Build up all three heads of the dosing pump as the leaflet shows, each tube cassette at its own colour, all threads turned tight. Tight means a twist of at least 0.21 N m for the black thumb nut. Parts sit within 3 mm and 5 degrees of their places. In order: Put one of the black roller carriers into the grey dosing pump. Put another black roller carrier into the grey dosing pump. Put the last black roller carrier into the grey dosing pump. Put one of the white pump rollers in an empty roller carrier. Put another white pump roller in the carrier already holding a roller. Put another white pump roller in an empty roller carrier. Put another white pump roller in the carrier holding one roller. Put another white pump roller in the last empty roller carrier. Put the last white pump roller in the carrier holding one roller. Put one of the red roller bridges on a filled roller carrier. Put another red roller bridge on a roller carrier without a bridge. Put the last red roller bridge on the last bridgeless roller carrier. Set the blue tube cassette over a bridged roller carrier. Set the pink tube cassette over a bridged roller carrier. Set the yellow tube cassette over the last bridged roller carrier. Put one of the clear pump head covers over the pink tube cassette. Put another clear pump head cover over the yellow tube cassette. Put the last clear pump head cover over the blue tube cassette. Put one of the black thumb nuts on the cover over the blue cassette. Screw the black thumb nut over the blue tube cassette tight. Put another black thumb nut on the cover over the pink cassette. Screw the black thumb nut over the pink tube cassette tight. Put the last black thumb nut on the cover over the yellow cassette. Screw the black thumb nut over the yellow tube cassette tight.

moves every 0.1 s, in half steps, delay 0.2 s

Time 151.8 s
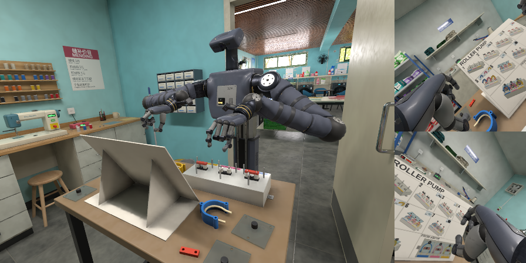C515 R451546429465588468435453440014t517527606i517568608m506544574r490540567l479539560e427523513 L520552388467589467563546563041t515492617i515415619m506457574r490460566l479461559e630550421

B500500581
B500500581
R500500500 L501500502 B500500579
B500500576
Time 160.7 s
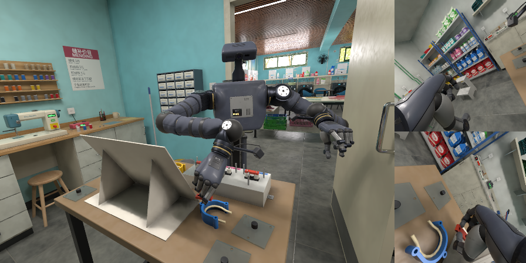C515 R503582376465593513463499407004t518533606i518560608m507545563r490542557l478542552e463538439 L611568394493589454512546588041t515492617i515415619m506457574r490460566l479461559e678566482

R547474599503506501500r500501499e502460492
R547476599503506501500e505440488
R547478599503506501500e513438486
R546478598503506501500e525426484 Le500498500
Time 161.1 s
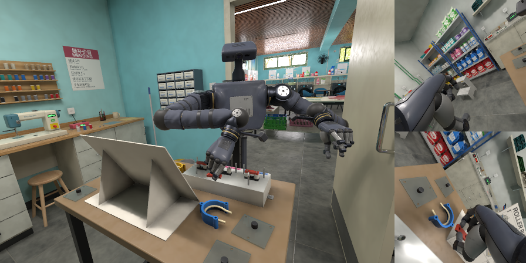C515 R513577397466593514459499409004t518533606i518560608m507545563r490543556l478542551e462531438 L611568394493589454512546588041t515492617i515415619m506457574r490460566l479461559e678566482

R542484589502506499500e531424485
R534492575502506499500e534438488
R524506553e529458491
R515514533503504501500e523476492
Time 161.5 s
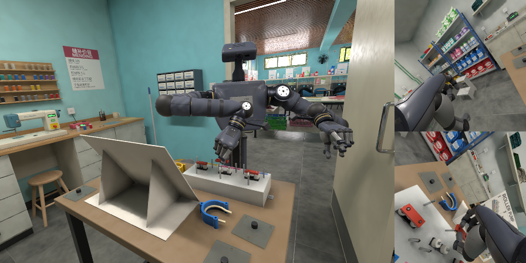C515 R520574413466593515456499410004t518533606i518560608m507545563r490543556l478542551e468517435 L611568394493589454512546588041t515492617i515415619m506457574r490460566l479461559e678566482

R506512515t500505498i501494497e511488496
Rt500503499i501496498e506492499
R500500500502500499500t500502499m500500501r500500501l501500501
Rm500500502r500499502l501499502
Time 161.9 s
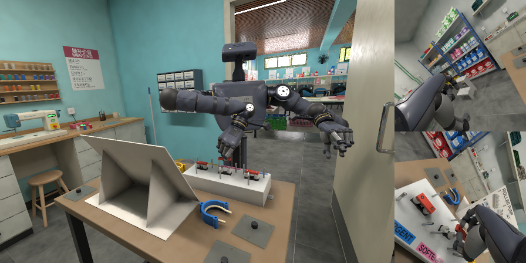C515 R522576417466593517455500411004t518533606i518560608m507545563r490543556l478542551e471513434 L611568394493589454512546588041t515492617i515415619m506457574r490460566l479461559e678566482

R500502500m500500503
R502512499500496500500r500499502l500499502
R502522499500492500500e502498499
R500524500e506492499
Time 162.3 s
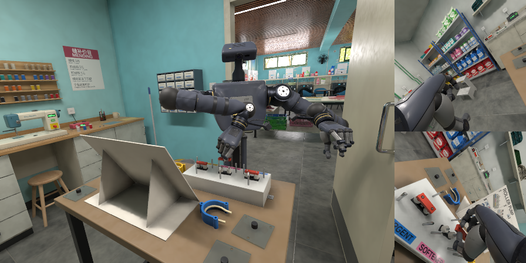C515 R522578417466593517456500410004t518533606i518560608m507545566r490542559l478541553e471513434 L611568394493589454512547588041t515492617i515415619m506457574r490460566l479461559e678566482

R500522500e508492498
R501518502e508492498
R500514500e506492499
R500512500e504486500
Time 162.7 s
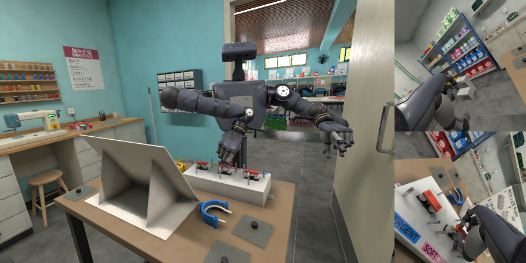C515 R522582417466593516458500409004t518533606i518560608m507545566r490542559l478540554e473512434 L611567394493589454512547588041t515492617i515415619m506457574r490460566l479461559e678566482

R500510500e509486500
R500506500
hold
hold
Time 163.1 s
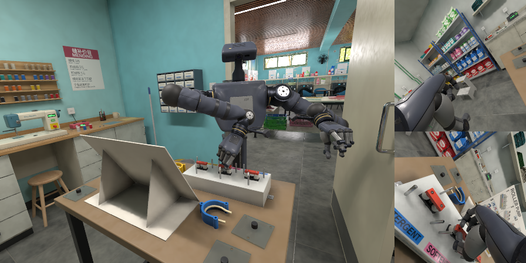C515 R522584417466593516458500409004t518533606i518560608m507545566r490542559l478540554e474510434 L611568394493589454512547588041t515492617i515415619m506457574r490460566l479461559e678566482

hold
R500502500500508500500e512492498
R500504500500514500500e521478497
R500504500500512500500
R500502500t500501499i500497498e512484500
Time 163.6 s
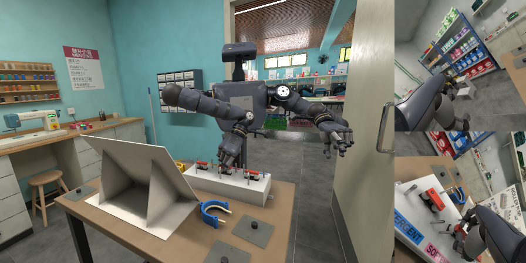C515 R522585417467593517454500411004t518533606i518560608m507545566r490542559l478540554e476508433 L611567394493588454512547588041t515492617i515415619m506457574r490460566l479461559e678566482

R500502500t500501500i500499500e507486501
Rt500499500i500501500
Rt500497500i500502500
Rt500496500i500503500
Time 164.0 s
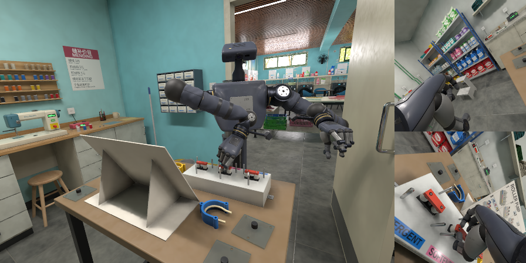C515 R522585417467593519451500413005t518533607i518560608m507545566r490542559l478540554e478505433 L611568394493589454512547588041t515492617i515415619m506457574r490460566l479461559e678566482

Rt500495501i500504500
Rt500498500i500504500m500500502r500500502l500500501
Ri499503500m500499505r500499504l500500502
Rt499501499m500499505r500499505l500500503
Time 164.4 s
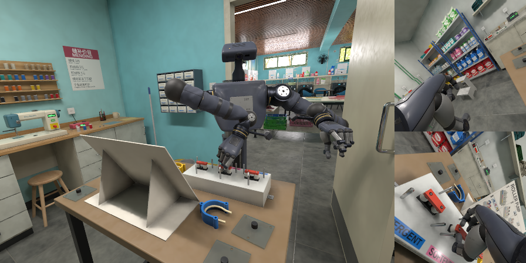C515 R522585417467593519451500413011t518528607i518564608m507545566r490542559l478540554e478505433 L611568394493589454512547588041t515492617i515415619m506457574r490460566l479461559e678566482

R500496500m500499505r500499504
R500492500m500500503
R500480500m500500502r500500502l500500502
R498466496e499462510
